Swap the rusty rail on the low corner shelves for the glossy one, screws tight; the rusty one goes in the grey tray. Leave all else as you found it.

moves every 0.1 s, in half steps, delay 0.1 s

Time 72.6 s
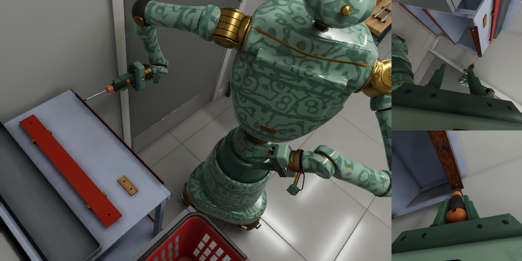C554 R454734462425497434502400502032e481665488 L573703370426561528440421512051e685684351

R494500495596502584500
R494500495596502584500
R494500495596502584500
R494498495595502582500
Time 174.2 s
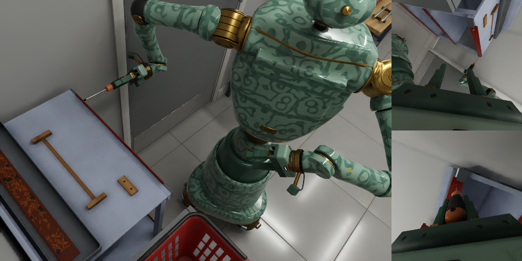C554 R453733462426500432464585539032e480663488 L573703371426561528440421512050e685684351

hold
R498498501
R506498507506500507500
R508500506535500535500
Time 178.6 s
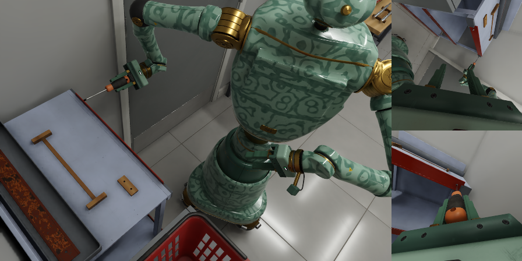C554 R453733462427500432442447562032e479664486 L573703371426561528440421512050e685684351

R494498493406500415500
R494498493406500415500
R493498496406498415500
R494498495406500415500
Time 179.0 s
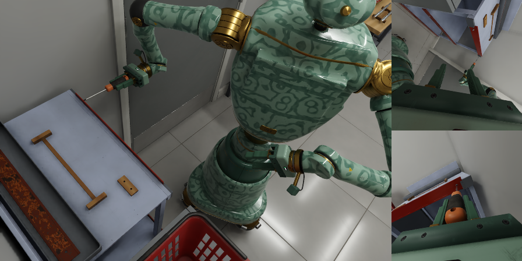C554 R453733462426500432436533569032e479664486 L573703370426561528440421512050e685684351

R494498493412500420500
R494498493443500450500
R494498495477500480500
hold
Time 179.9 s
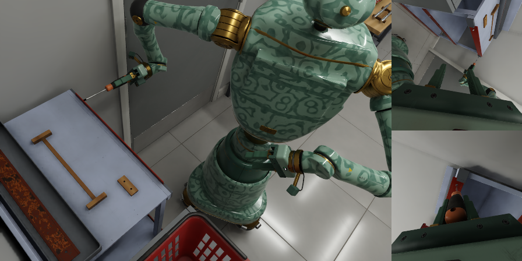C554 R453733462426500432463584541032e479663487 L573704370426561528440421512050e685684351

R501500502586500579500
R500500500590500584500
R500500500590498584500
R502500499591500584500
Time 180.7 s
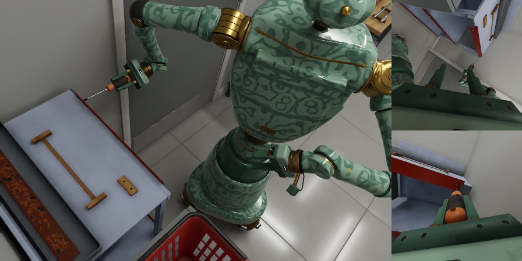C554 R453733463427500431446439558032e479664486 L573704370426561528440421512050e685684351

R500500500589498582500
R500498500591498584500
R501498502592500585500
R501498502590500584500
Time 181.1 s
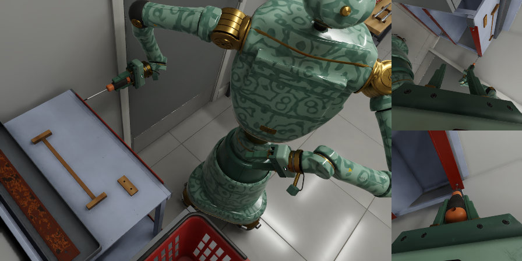C554 R453733463428500431499400500032e478664485 L573704370426561528440421512050e685684351

R500500500589500582500
R500498500591500584500e497504488
R502498499591500584500
R502498499591500584500
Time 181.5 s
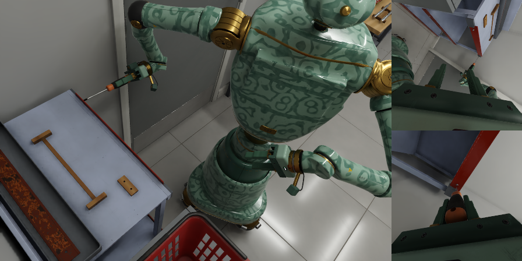C554 R453733463427501431553436444032e478664483 L573704370426561528440421512050e685684351

R501500502591500584500
R500498500587500583500
R499498496572500568500
R497500497555500551500
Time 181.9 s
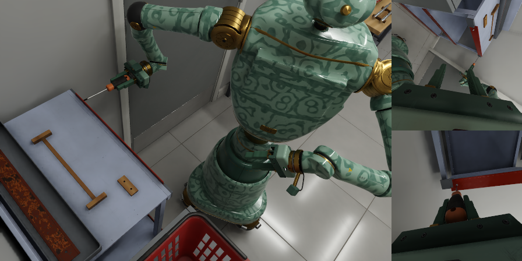C554 R453733463427501432567520429032e477664482 L573704370426561528440421512050e685684351

R492498494531500528500
R491498490509500508500
R494498493483500484500
R494498495458500464500
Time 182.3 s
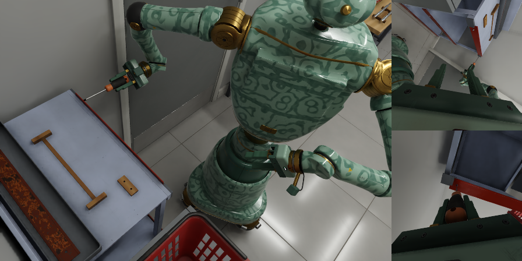C554 R452733462427502432559552438032e477664481 L573703370426561528440421512050e685684351

R494500495435500442500
R494498495417502424500
R494498495409502416500
R493498496406500415500
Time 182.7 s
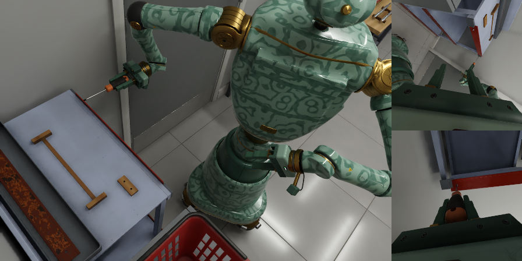C554 R452733462427502432568498427032e477664482 L573703371426561528440421512050e685684351

R493500496406500415500
R493500496407500417500
R494500495409502416500
R494500493408502415500
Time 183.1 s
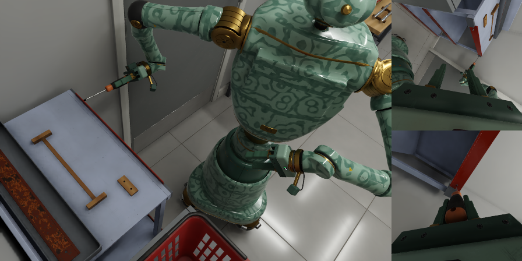C554 R452733462428501431542421456032e478664483 L573703371426561528440421512050e685684351

R494500493408500415500
R493500496408500415500e500504500
R493500496408500415500
R494498493408500415500
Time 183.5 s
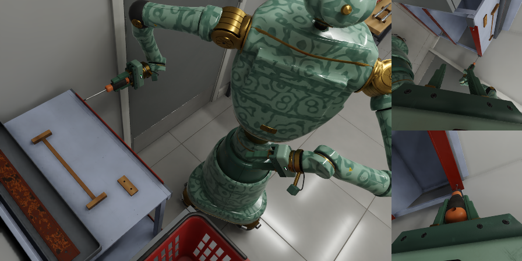C554 R452733462428500431484403517032e478664484 L573703371426561528440421512050e685684351

R494498493407500413500
R494498493408500415500
R494500493408500415500
R494500493408500415500
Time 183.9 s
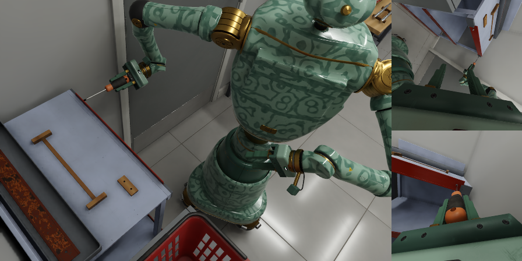C554 R452733462427499431438457566032e479664485 L573703371426561528440421512050e685684351

R494498493408500415500
R494498493408500415500
R494498493408500415500
R494498493414500419500
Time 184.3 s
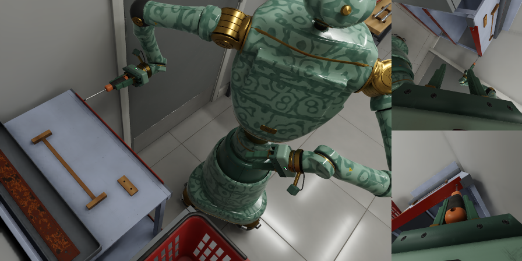C554 R452733462427499432439543566032e479664486 L573703370426561528440421512050e685684351

R494498493443500448500
R494498495477500480500
hold
hold
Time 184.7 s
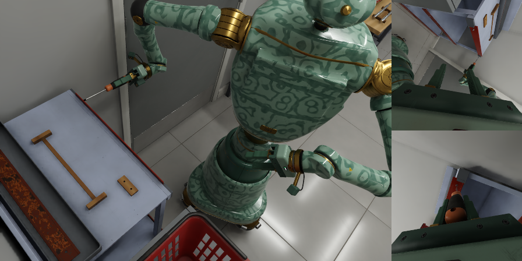C554 R452733462426500432463584539032e480663487 L573703370426561528440421512050e685684351

R501498502
R506498507506500505500e499504496
R506498507535500533500
R503498503569500563500
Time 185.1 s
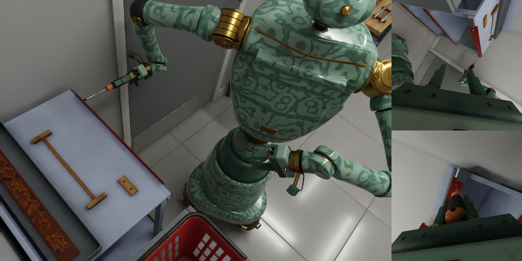C554 R453733462426500432461581543032e479663487 L573704370426561528440421512050e685684351

R502498501586500579500
R502500499589500582500
R500500500590500584500
R500500500590500586500
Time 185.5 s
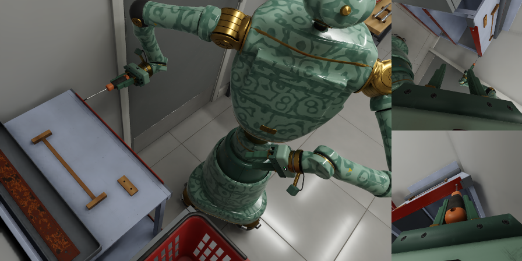C554 R453733463427499432432512573032e479664486 L573704370426561528440421512050e685684351

R500498500591500584500
R501498502591500584500
R501498502591498584500
R500500500590498584500
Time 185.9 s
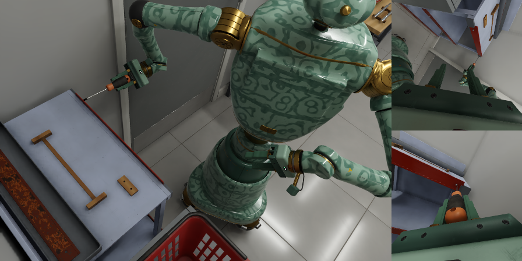C554 R453733463427499431451430552032e479664485 L573704370426561528440421512050e685684351

R500500500590500584500
R500500500591500584500
R500498500591500584500
R500498500591500584500
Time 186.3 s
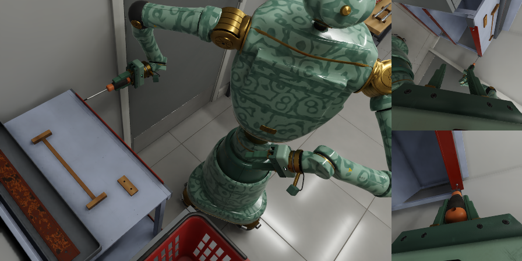C554 R453733463428501431507401492032e478664484 L573704370426561528440421512050e685684351

R500498500589500582500
R500498500590500584500e497504490
R502498499590500584500
R502500499591500584500
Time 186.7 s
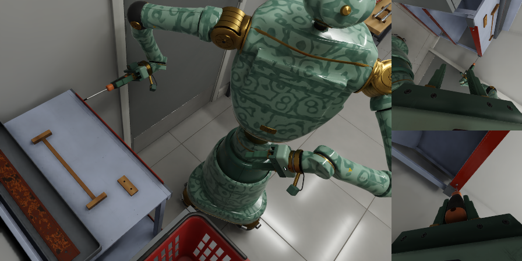C554 R453733463428501431557445439032e478664483 L573703370426561528440421512050e685684351

R501500502592500585500
R500498500586500581500
R499498498574500568500
R496498495555500551500
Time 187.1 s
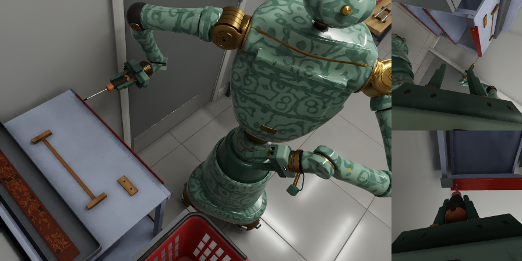C554 R453733463427501432566528430032e477665481 L573704370426561528440421512050e685684351

R492498494530500531500
R491500492509500508500
R494498493483500484500
R494498495458500462500
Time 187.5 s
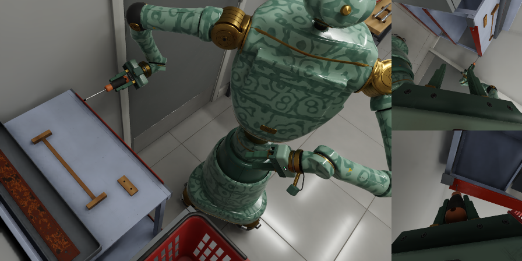C554 R452733462427501432559550437032e477664481 L573703370426561528440421512050e685684351

R494498495434500440500
R494498495418502426500
R494498495409502418500
R493500496406500415500
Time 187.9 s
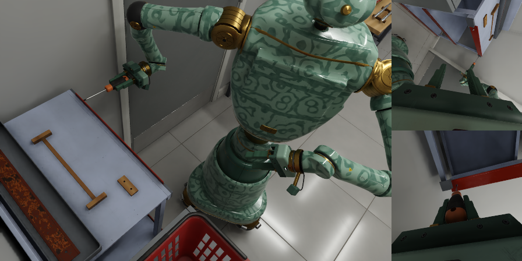C554 R452733462427502432568487427032e477664481 L573703370426561528440421512050e685684351

R493500496407500417500
R494500495407500417500
R494498495408500415500e500502500
R494498495407500413500
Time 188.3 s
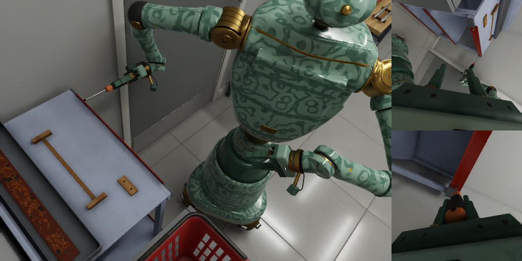C554 R452733462428500431536415462032e478664483 L573703370426561528440421512050e685684351

R494498495409500416500
R494500495406500415500
R494500495406500415500
R494498495408500415500
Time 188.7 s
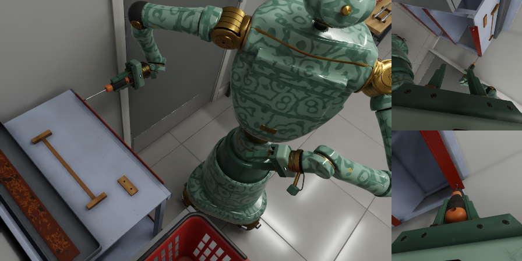C554 R452733462428499431477406525032e478664483 L573703370426561528440421512050e685684351

R494498493408500415500
R494500493408502415500
R494500493406500415500
R494498495408500415500
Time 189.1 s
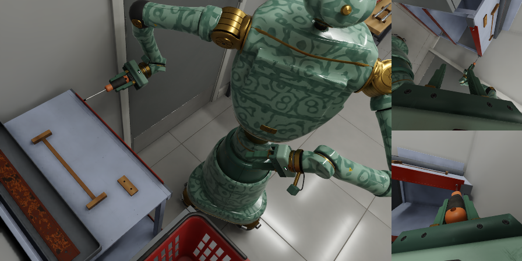C554 R452733462427499431436467569032e479664485 L573703370426561528440421512050e685684351

R494498495407500413500e497494497
R494498495408500415500
R494498493408500415500
R494498495414500419500
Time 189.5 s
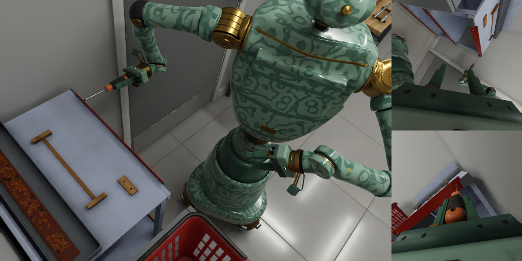C554 R452733462427499432442554561032e479664485 L573703370426561528440421512050e685684351

R494498495445500449500
R494498495477500480500
hold
hold
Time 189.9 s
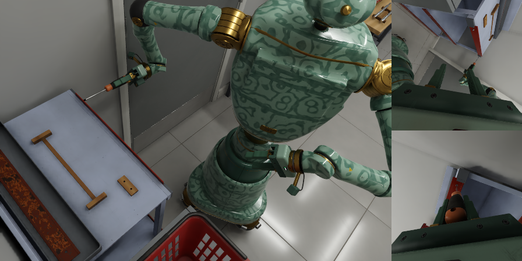C554 R452733462426500432464585539032e479664486 L573703370426561528440421512050e685684351

R501498502
R506498507506500505500
R506498507535500533500
R506498505569500563500
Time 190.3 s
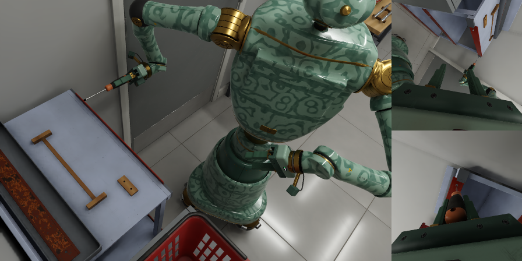C554 R453733462427500432460581543032e479664486 L573704370426561528440421512050e685684351

R502498501586500579500
R500498500590500584500
R500500500590500584500
R500500500590500584500
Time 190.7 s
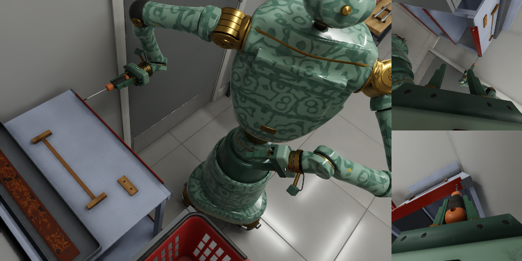C554 R453733463427499432432512573032e479664486 L573704370426561528440421512050e685684351

R500498500590500586500
R500498500590498584500
R500500500591500584500
R500500500591500584500
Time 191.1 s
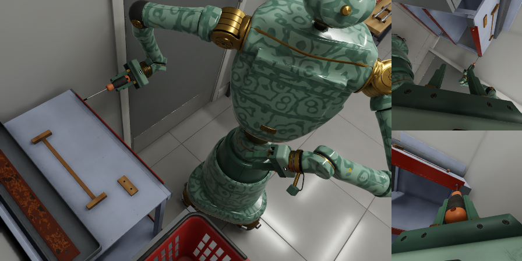C554 R453733463428499431451430552032e479665485 L573704370426561528440421512050e685684351

R500498500589500582500e494502487
R500498500590500584500
R500498500590500584500
R501500502591500584500
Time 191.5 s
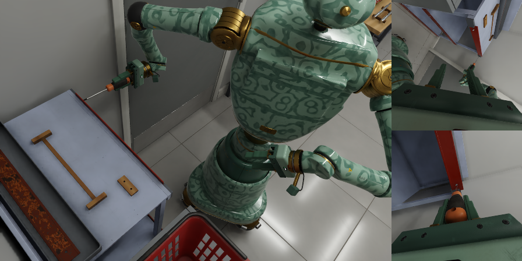C554 R453733463428500431507400493032e478665483 L573704370426561528440421512050e685685351

R501500502591500584500
R500498500589500582500
R502498499590500584500
R502498499591500584500
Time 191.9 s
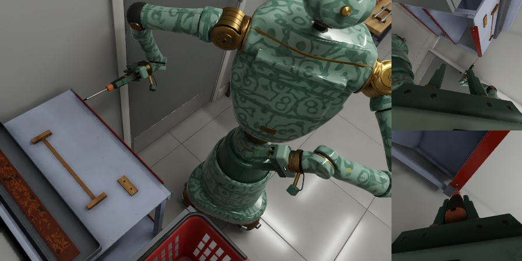C554 R453733463428501431557446439032e477664482 L573704370426561528440421512050e685684351

R500500500590500584500
R500498500586500581500
R499498498574500568500
R497498497557500552500
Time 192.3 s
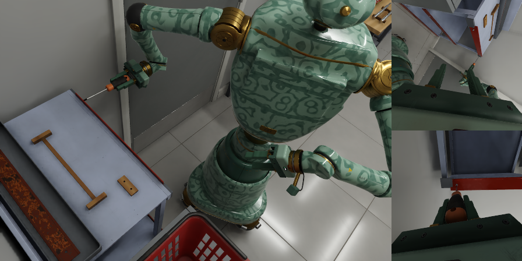C554 R453733463427502432566528430032e477665481 L573704370426561528440421512050e685685351

R491500490532500530500
R486500487509500510500
R489498491491500492500
R489498493475500478500
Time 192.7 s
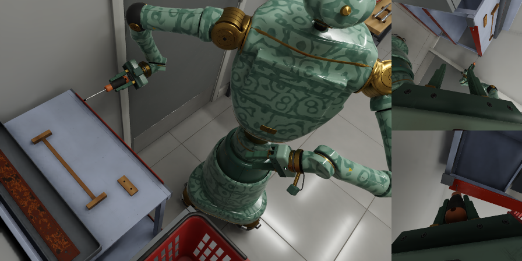C554 R452733462427502432559552438032e477664480 L573703371426561528440421512050e684685351

R491498492447502453500
R489498493421502430500
R489496493411500418500
R489498493407500417500
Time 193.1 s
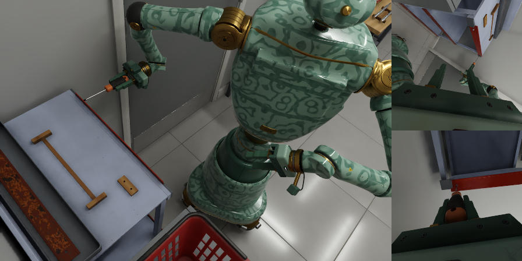C554 R452733462427502431569498427032e477664481 L573703371426561528440421512050e685685351

R489498493407502417500
R489498491409502416500
R489498491406500413500
R489500491406502413500e499502496
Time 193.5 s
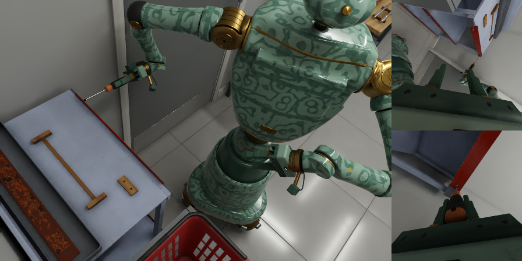C554 R452733462428502431542422455032e477664482 L573703371426561528440421512050e685684351

R489500491408502415500
R489500491408500415500
R489500491408500415500
R489500491406502413500
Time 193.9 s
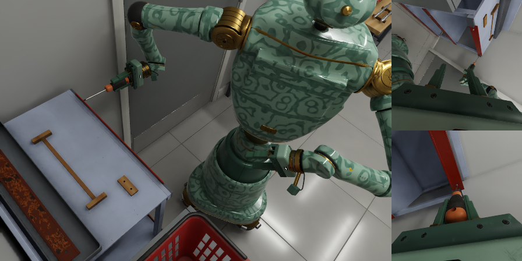C554 R452733462428500430485402516032e477664482 L573703371426561528440421512050e685685351

R489498491407500413500
R489500491408500415500
R491500490408502415500
R491500490414502419500
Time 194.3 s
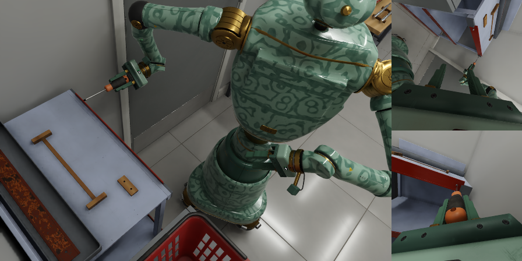C554 R452733462428499431438456565032e478665483 L573703371426561528440421512050e685684351

R489498491443500448500
R489498491477500478500
hold
hold
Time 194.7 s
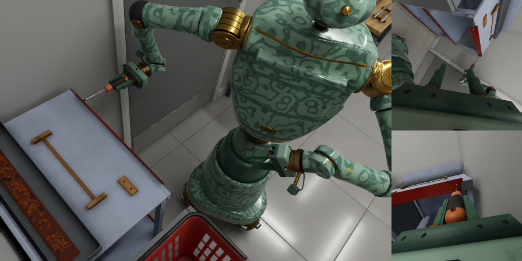C554 R452733462427499431431499573032e478665484 L573703371426561528440421512050e685685351

R491500490474500476500
R491500490448500453500
R491498490426500432500
R491498490414500419500
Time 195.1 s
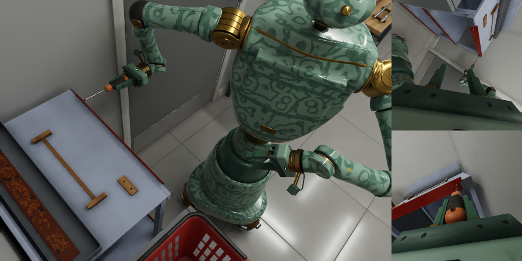C554 R452733462427499432434529570032e479665485 L573703371426561528440421512050e685685351

R491498490408500415500
R491498490411500418500
R489498491440500445500
R489498491472500475500
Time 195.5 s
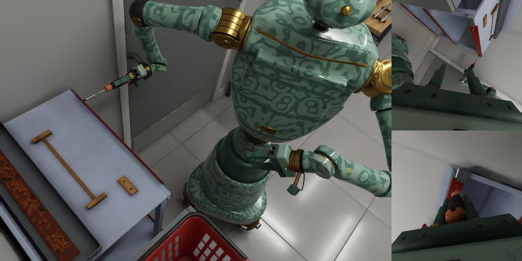C554 R452733462426500432469589534032e479664485 L573703371426561528440421512050e685685351

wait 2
R491498490495500497500
R494498493498500499500
R502498499500500500500
R516498504506498505500
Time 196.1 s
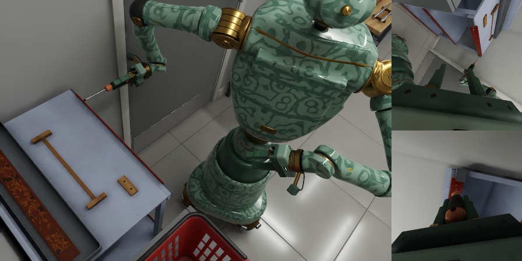C554 R452733462426500432472591530032e479663486 L573703371426561528440421512050e685685351

R542498500520494511500
R569498492537488518500
R576498469554482528500
R579500450565476535500
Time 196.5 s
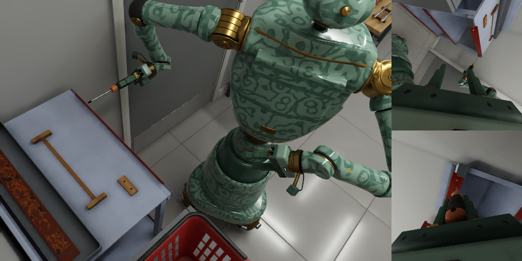C554 R460733461429504430464584542032e478663486 L573703370426561528440421512050e685685351

R580498439571472544500
R579498437572468552500
R579496437572464560500
R577496436570460567500
